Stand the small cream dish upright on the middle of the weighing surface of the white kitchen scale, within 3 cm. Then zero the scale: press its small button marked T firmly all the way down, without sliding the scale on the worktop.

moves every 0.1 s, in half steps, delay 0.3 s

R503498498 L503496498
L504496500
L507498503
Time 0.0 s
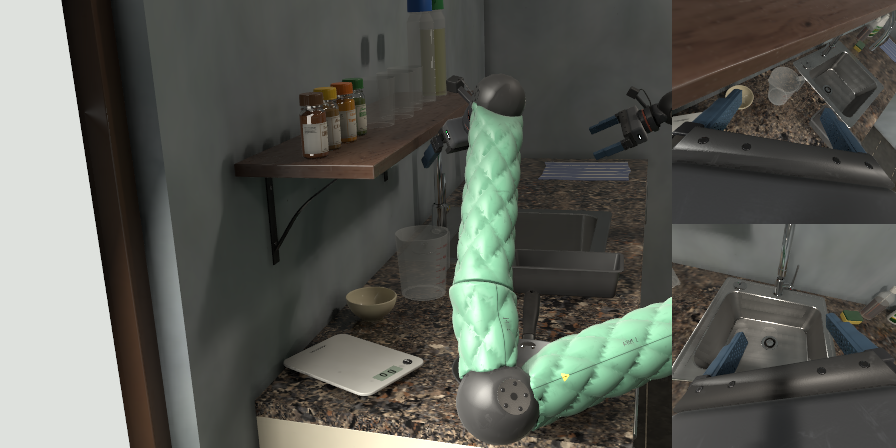C516 R663603770416542534518461590110e798669739 L552578628475557578593492536110e551643507

L511498510497498499500
L516500518494498499500
L523502525493496500500
L527504528492494498500
L530506533490494499500
L534512535490494499500
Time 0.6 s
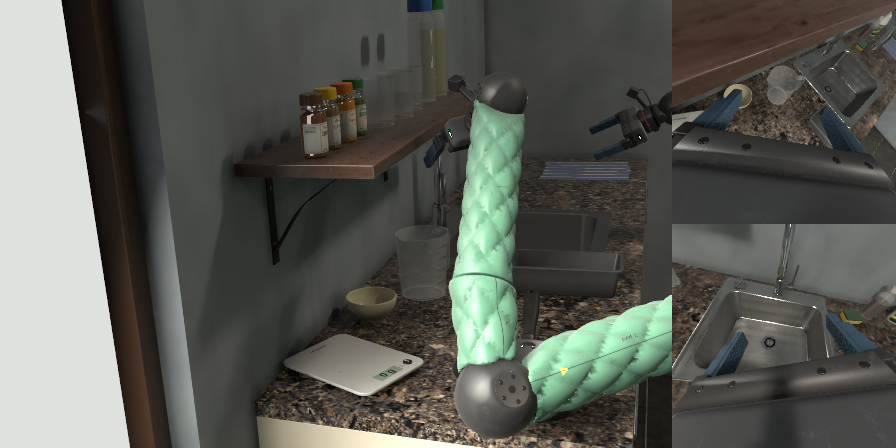C516 R663603770416542534518461590110e798669739 L554578631474559576592492537110e550637508

L537514536489490498500
L537516536487488499500
L536520534486486500500
L533524529485484502500e501416513
L529528524485480502500e508406512
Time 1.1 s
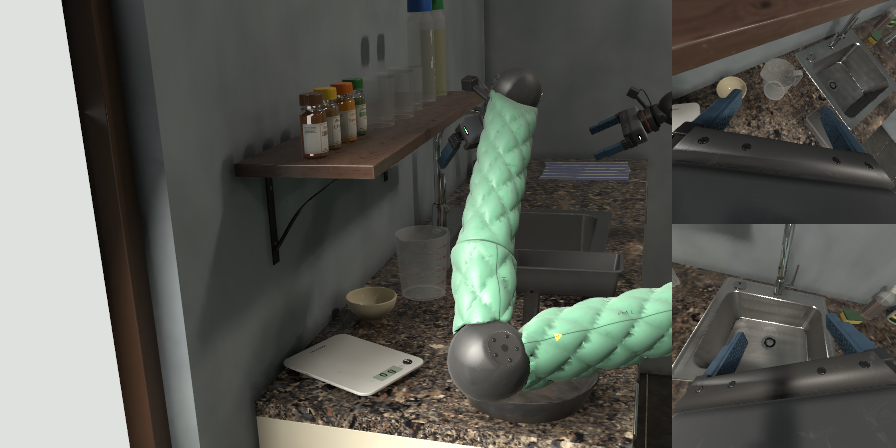C516 R663603770416542534518461590110e798669739 L563582641470567568589494545110e549621511

L528532518483476504500e515390505
R504496500 L525532513484474505500e519390504
L518530503487474506500e521402508
L510532496489472505500e524406504
L502528489492472505500e529408501
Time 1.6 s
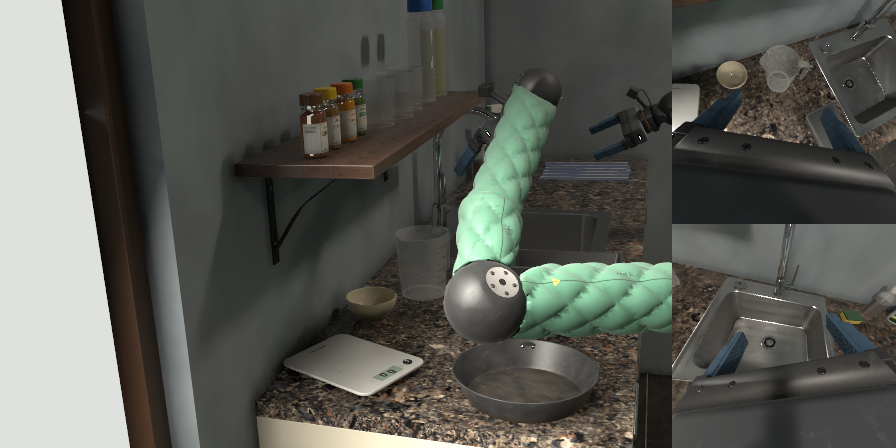C516 R663604770416542534518461590110e798669739 L570590648458575552580504560110e551598514

L499526479491472508500e535408499
R503496498 L496522474491472508500e537412498
L493520471494472509500e537420498
L491516468495474508500e538426497
R502498499 L488512467495476508500e537434498
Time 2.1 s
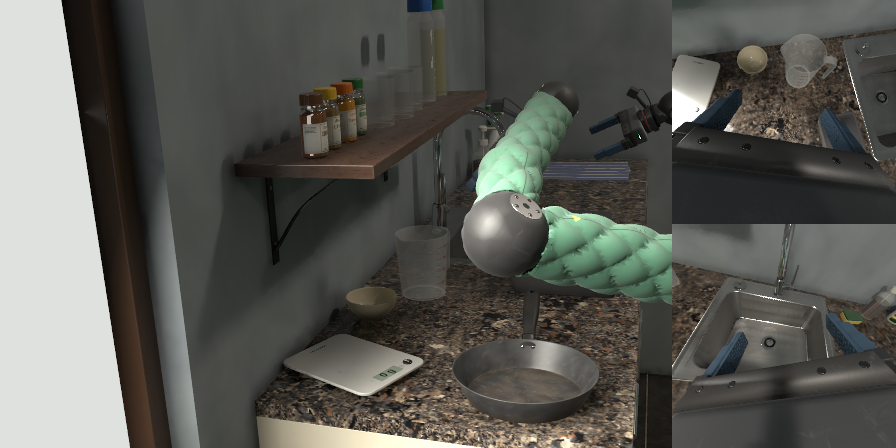C516 R663603770416542534518461590110e798669739 L570599645442575531561514578110e559576512

L488510467498478508500e535438499
L491508468498480508500e532446501
L492504469497482507500e527454504
L493502474499486506500e522464505
L494500480500488504500e516472506
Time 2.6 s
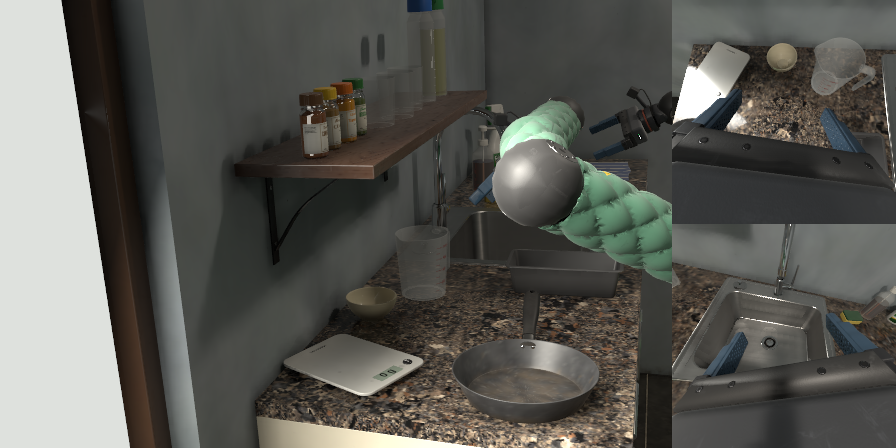C516 R663603770416542534518461590110e797669739 L567604637431571514540521589110e569560508

L498498485499492503500e510480508
Le503488512
hold
hold
hold
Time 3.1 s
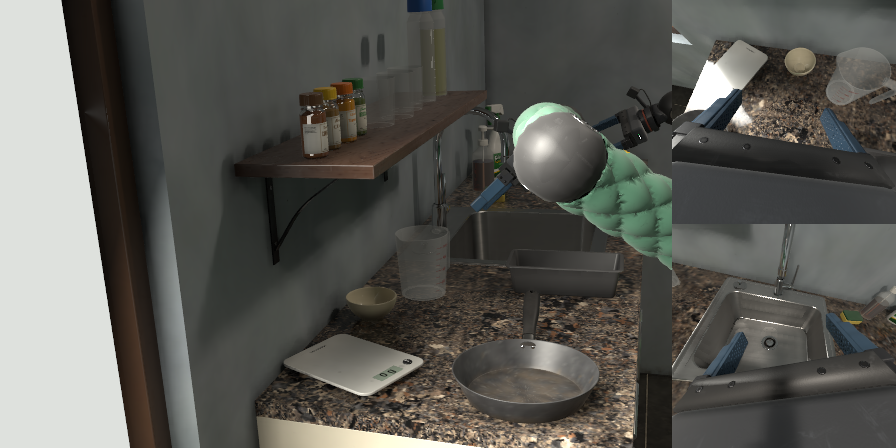C516 R663603770416542534518461590110e797669739 L564605632428569505529523593110e573555507

hold
L503496498
L505494497
hold
L505494497
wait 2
L493510500504498500500
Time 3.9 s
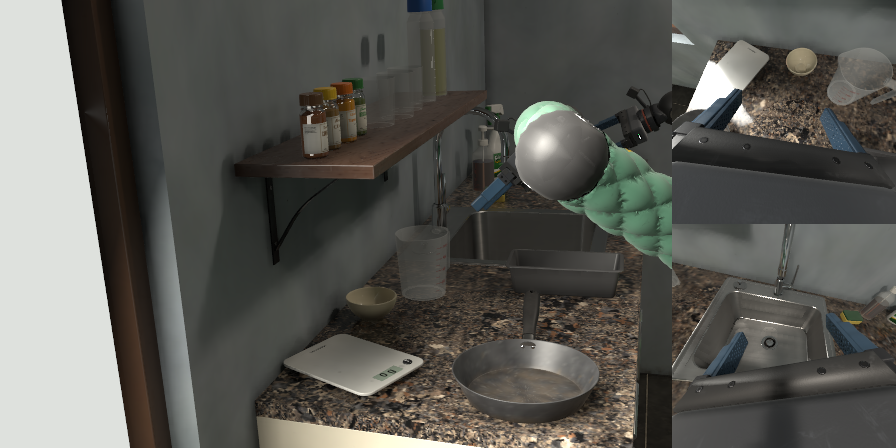C516 R663603770416542534518461590110e797669739 L565604632428569505529523593110e573555507

L479526501509496499487
L465542501515494498500
L453554501518492495476
L446560501519490497500
L442560502521488499490e466568495
L440560503522488498500e470570493
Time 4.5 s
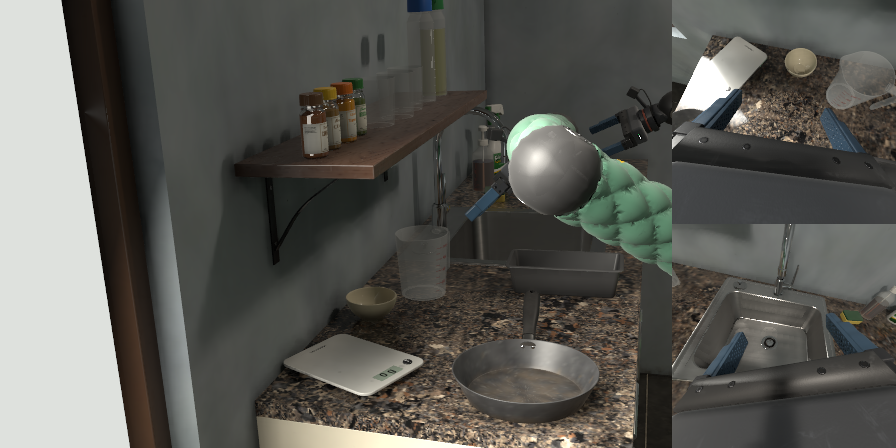C516 R663603770416542534518461590110e797669739 L559612632429570508526515596093e567566504

L438556504521490496489e476564492
L433556502523490495500e484554489
L430554502524490497490e489544490
L430550502522490498500e491534496
L428546503522490498495e490532499
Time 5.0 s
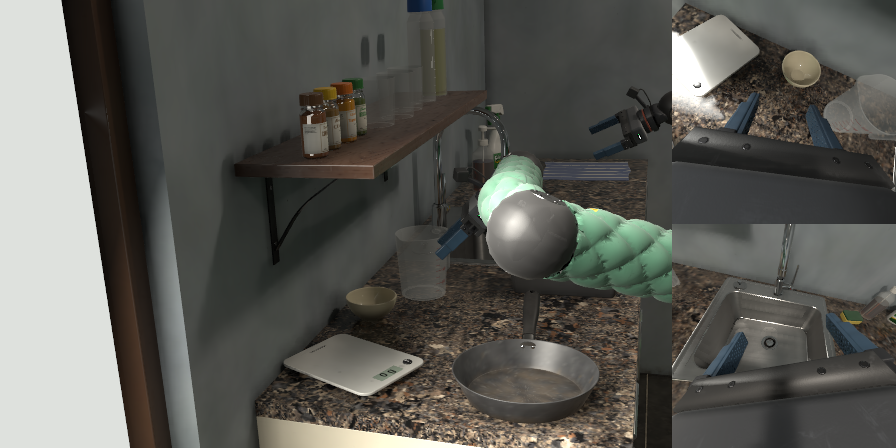C516 R663603770416542534518461590110e798669739 L541629634430570515516495599065e562583500

L434538504519490497500e489524502
L440530503517492496500e489524505
L455518500509496499500
L468510499
L485502498501498502500
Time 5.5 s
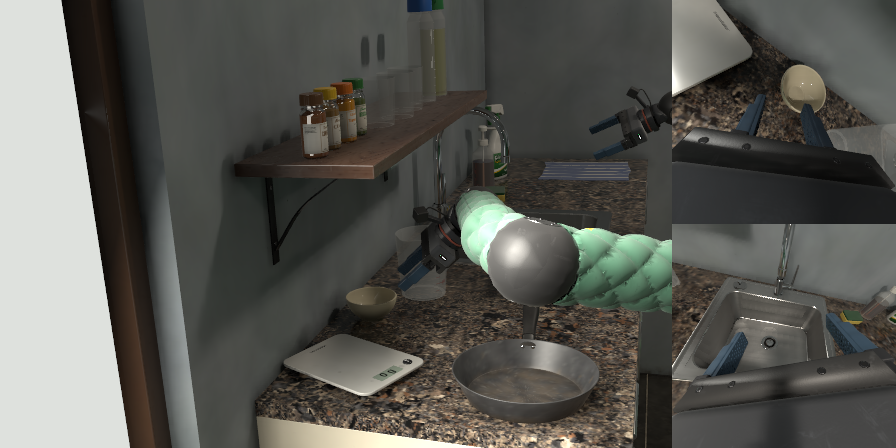C516 R663603770416542534518461590110e798669739 L522643635431569522506475597050e562588497

hold
hold
L492508503500500500488
L479524508
L468542513
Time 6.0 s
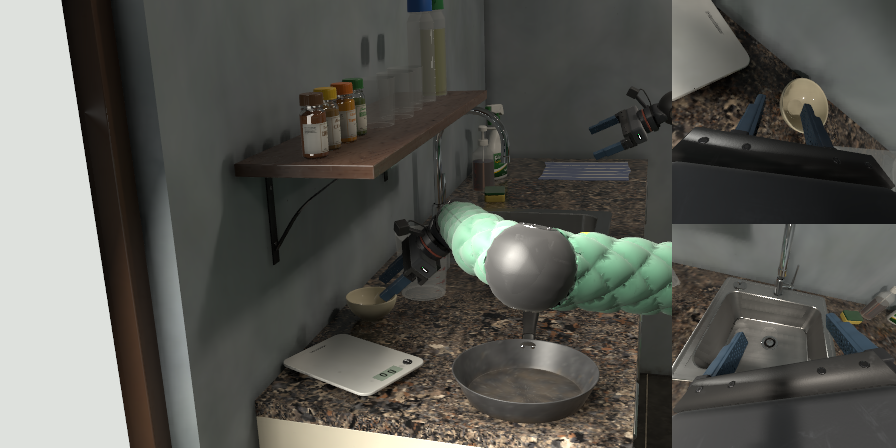C516 R663603770416542534518461590110e798669739 L516645635431568523504472596050e561589497

L464550514
L471544511
L482534509
L490520506
L496510505
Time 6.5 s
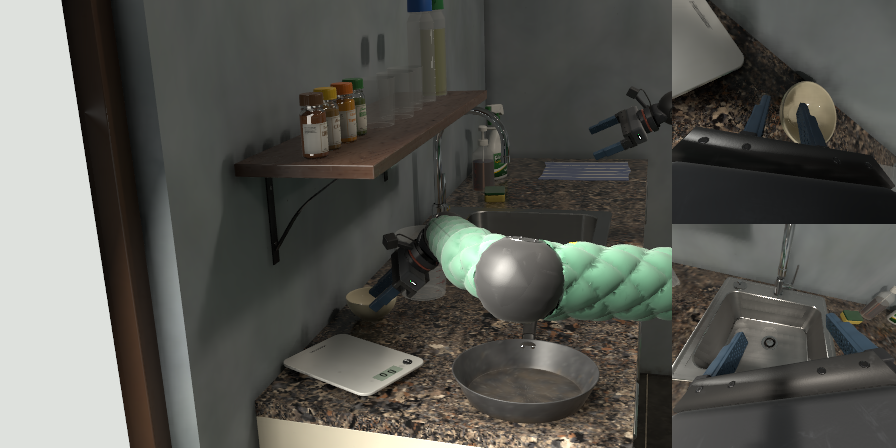C516 R663604770416542534518461590110e797669739 L508656638431569523504472596038e557597501

L501502502
hold
hold
L502496499500500500462
hold
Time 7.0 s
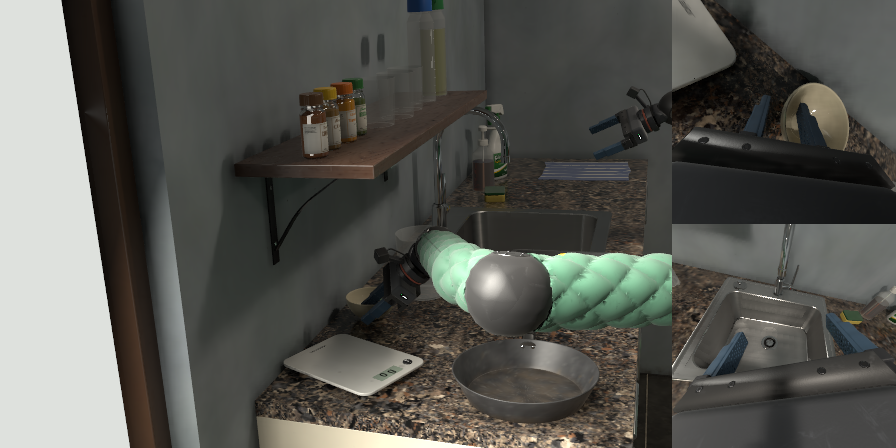C516 R663603770416542534518461590110e798669739 L506661640431569523504472596038e555600503

hold
hold
L503492498
L503476498
L503456498
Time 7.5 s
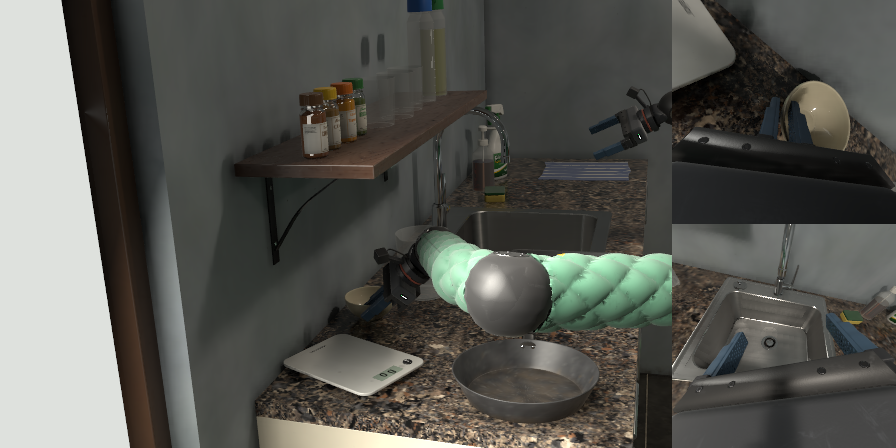C516 R663603770416542534518461590110e798669739 L505661640431569523504472596013e555600503

L503444498
L503442498
L502462499
hold
L502496499
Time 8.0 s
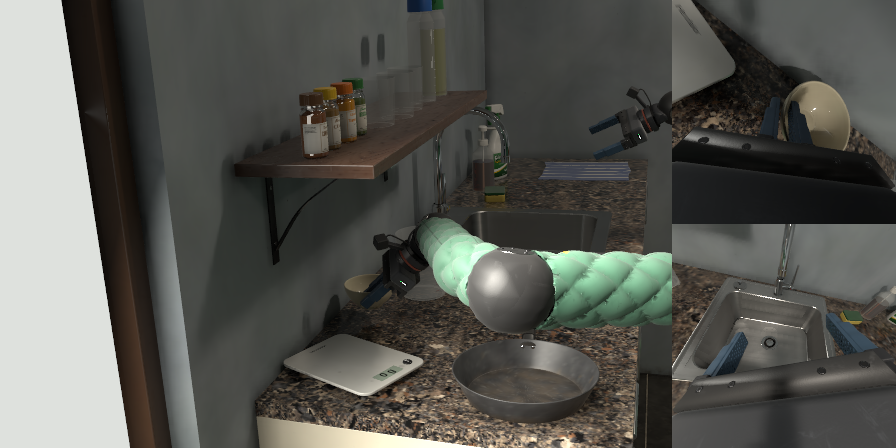C516 R663603770416542534518461590110e798669739 L506651640431569523504472596013e556598502

hold
L504494495
L500492478501498502500
L496488457501494502500
L491484434500492500500
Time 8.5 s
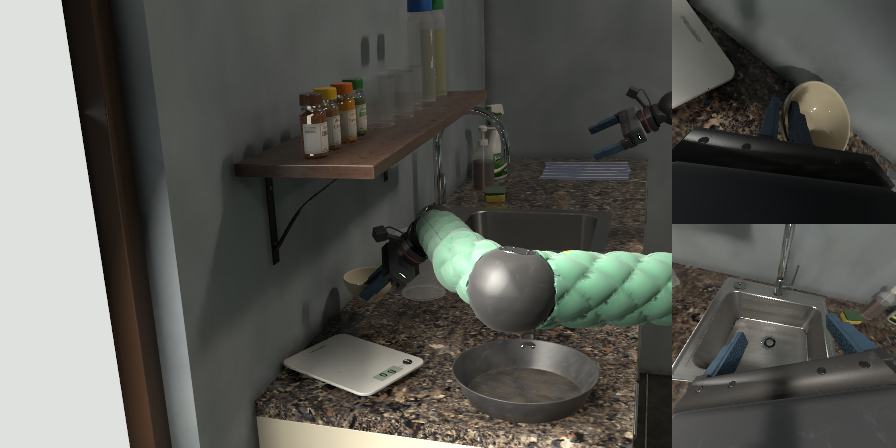C516 R663603770416542534518461590110e798669739 L505649640431569523504472596013e556598502

L488486418500490500500
L484486401500486500500e550430463
L484488396499484498500
L483490395499484498500
L482496393498484501500
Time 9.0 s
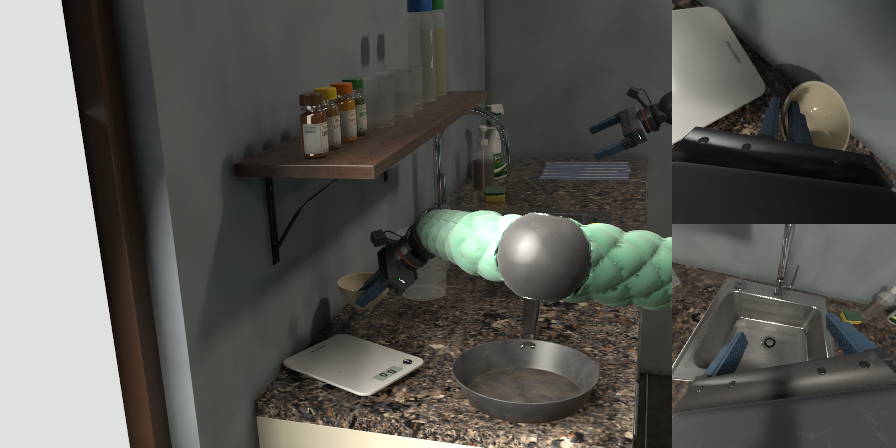C516 R663603770416542534518461590110e798669739 L502647621429568517496472596013e568580491

L483502395498486501500
L485508394498486501500
L488514410500488500500
L490522428500492500500
L493526452e507496496
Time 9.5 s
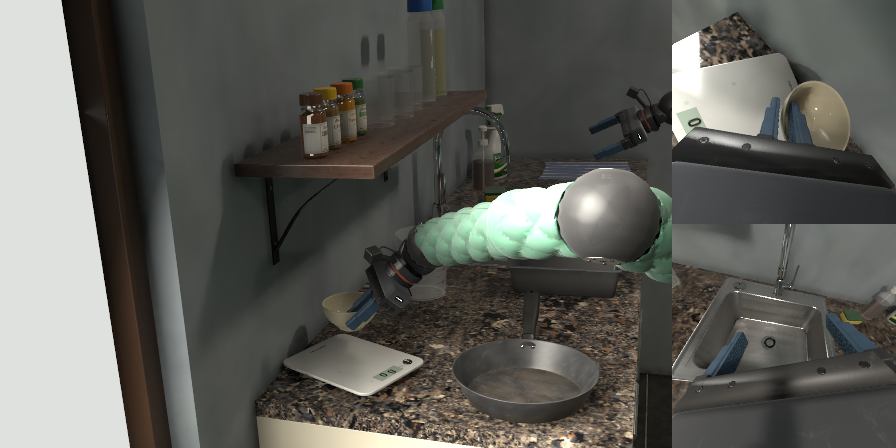C516 R663603770416542534518461590110e798669739 L496648592427569506482474595013e584567479

L497526473
L501518487
L504510495
L503502498
hold
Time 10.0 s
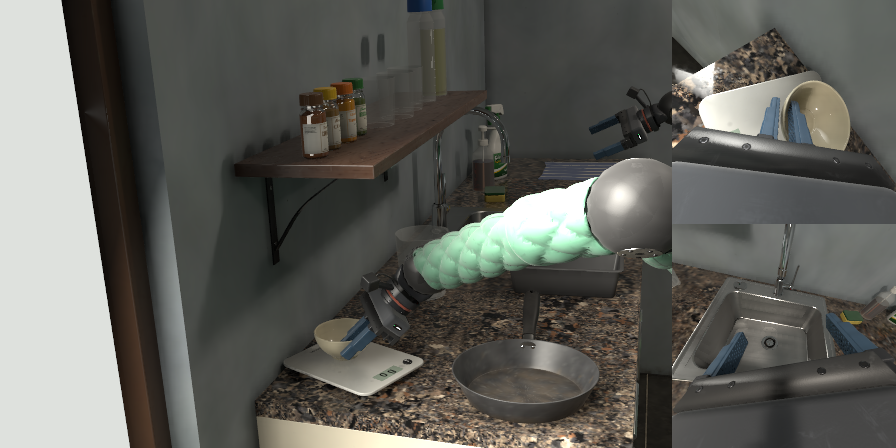C516 R663603770416542534518461590110e798669739 L494655581427569503479474594013e588566476

hold
hold
L503498501500500500525
hold
hold
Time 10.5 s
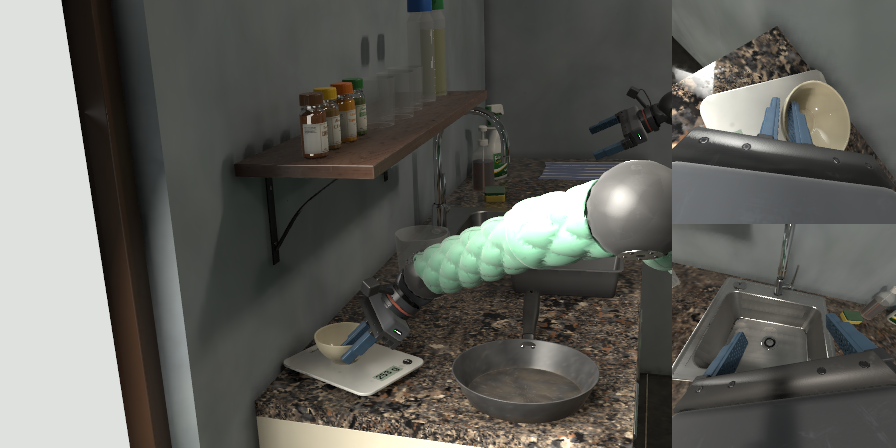C516 R663603770416542534518461590110e798669739 L494656581427569503479474594013e588566476

hold
L503492498
L511480495
L523468495497500499500
L539456494493500497500
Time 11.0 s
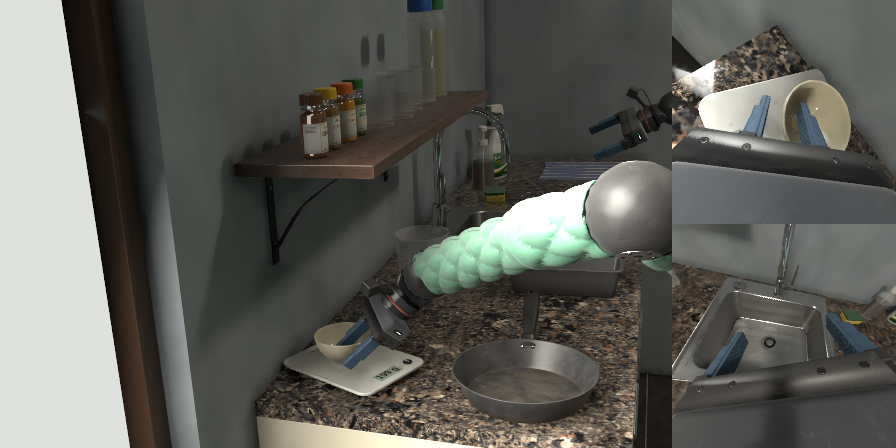C516 R663603770416542534518461590110e798669739 L494656581428569503479474594038e588566476

L554452496487500491462
L574468505481502488500e510458522
L589490512477502486500e498462534
L577520517480502487500e477482538
L563542517481502488500
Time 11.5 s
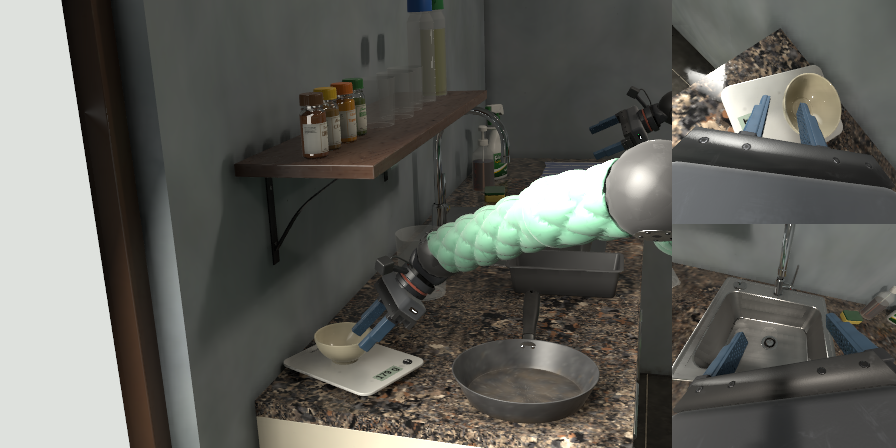C516 R663603770416542534518461590110e798669739 L507647581431573497479484596026e594557477

L540546510487500491500
L523540507494500494500
L514526503
L507514500
L504504500
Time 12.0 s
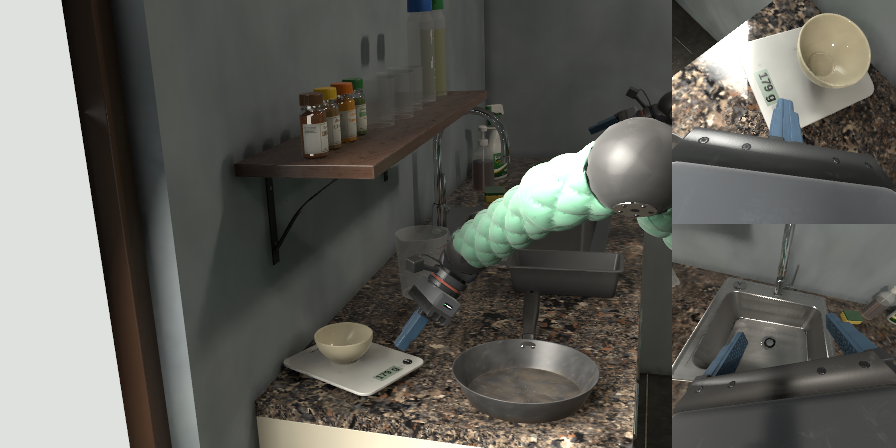C516 R662604770416542534517461591110e797669739 L520657584438577487479500598000e589556484

hold
L502498499
hold
hold
hold
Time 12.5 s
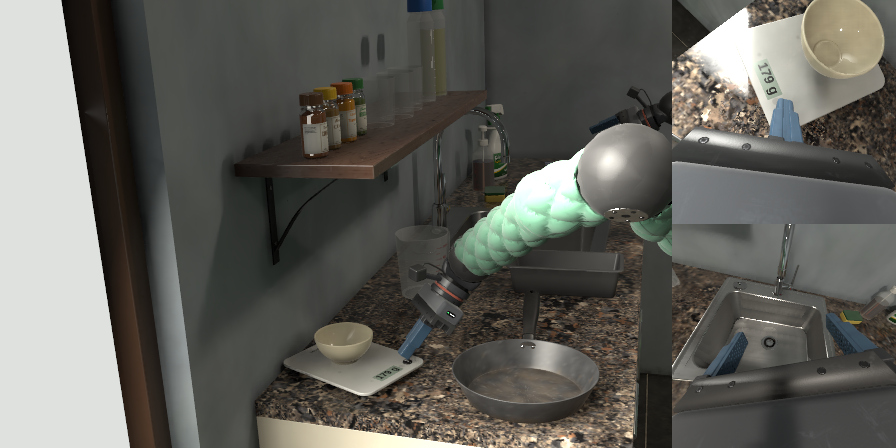C516 R663603770416542534518461590110e798669739 L521659585438577487479500598000e587557484

L502498499
L502502499
L502506499
L503508498
L503506498
L503506498
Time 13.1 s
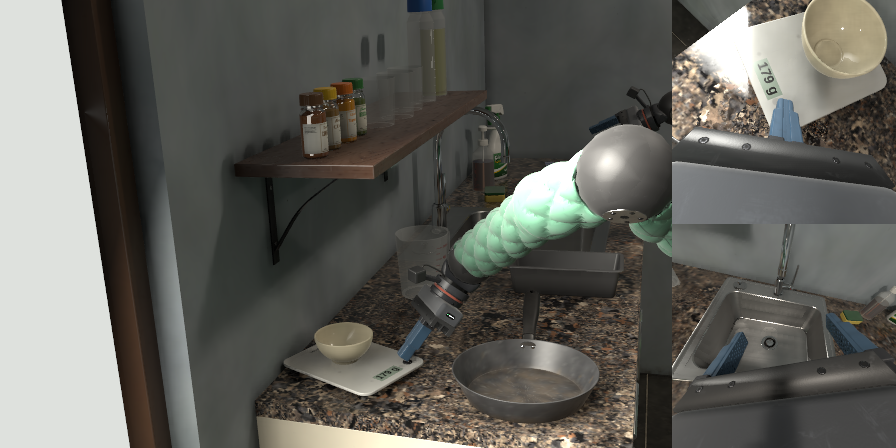C516 R663603770416542534518461590110e798669739 L521661584438578487479500598000e587557484

L503496498
hold
hold
hold
hold
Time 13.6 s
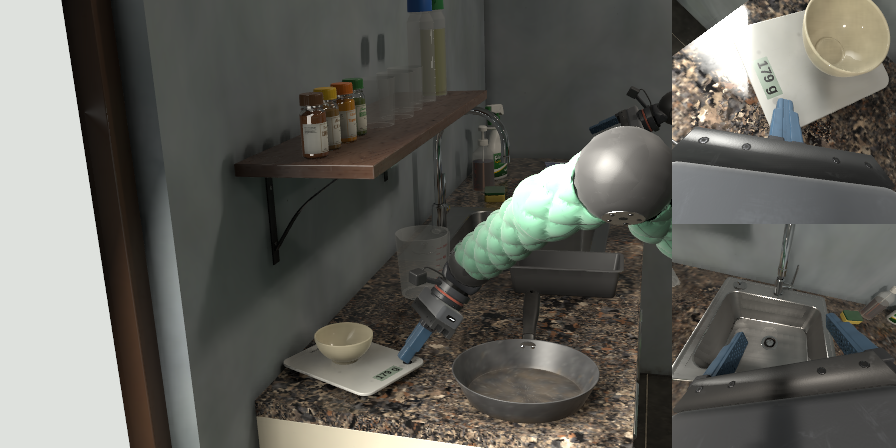C516 R663603770416542534518461590110e797669739 L521661584438577487479500598000e587558484

hold
L504480500
L508460502500500500540
L521436503498500501540
L537420505500500500540
L554416511500500500540
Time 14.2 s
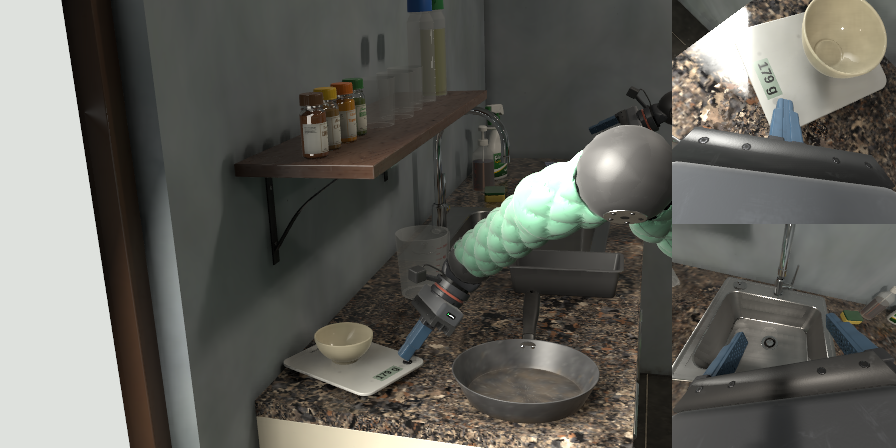C516 R663603770416542534518461590110e798669739 L522657585438577487479500598000e588556484

L567422512500500500540e528472499
L560444512500500500540
L546464509500500500532
L524482504
L509492499
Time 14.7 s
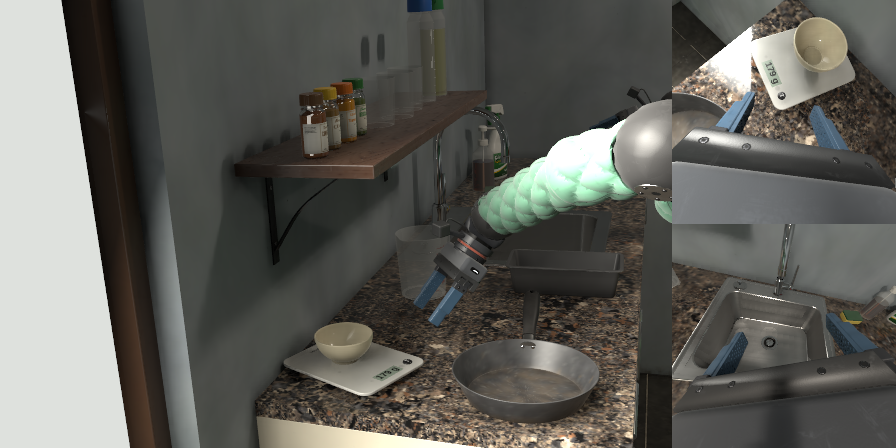C516 R663603770416542534518461590110e798669739 L535638587438577487479500598097e598549480

hold
hold
hold
hold
hold
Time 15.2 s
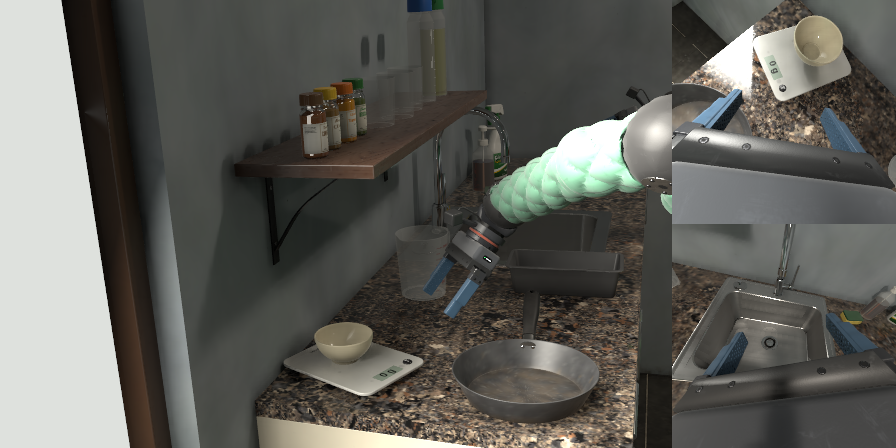C516 R663603770416542534518461590110e797669739 L538636588438577487479500598110e600548480

hold
hold
hold
hold
hold
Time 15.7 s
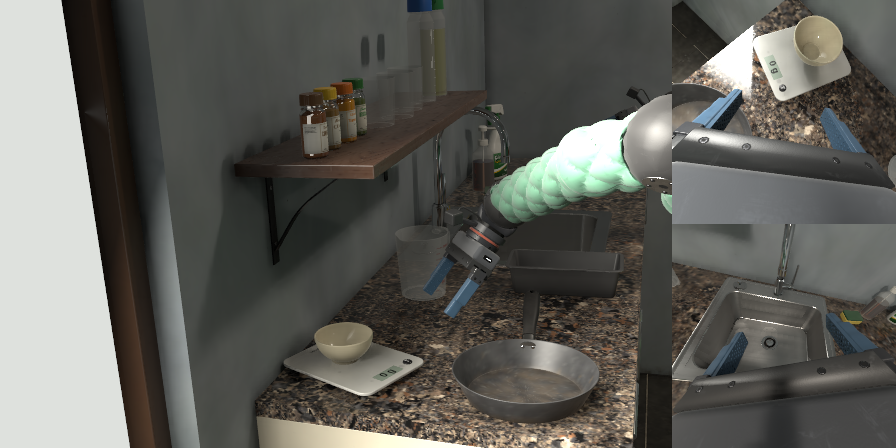C516 R663603770416542534518461590110e797669739 L538636588438577487479500598110e600548480

hold
hold
hold
hold
hold
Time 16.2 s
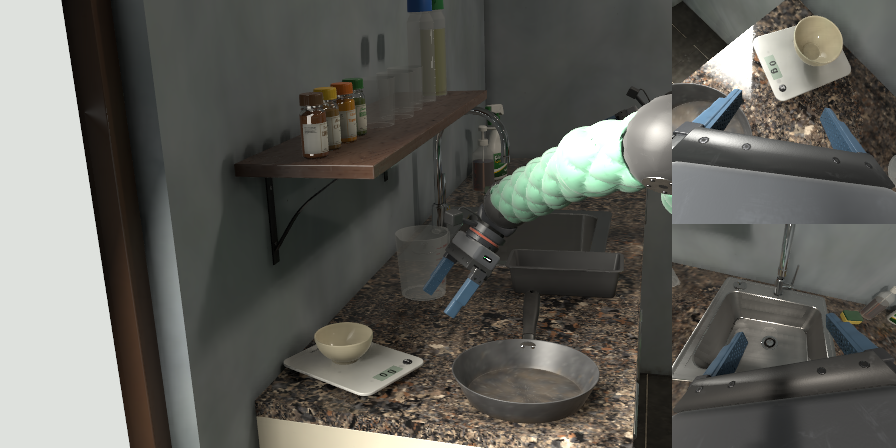C516 R663603770416542534518461590110e797669739 L538636588438577487479500598110e600548480

done
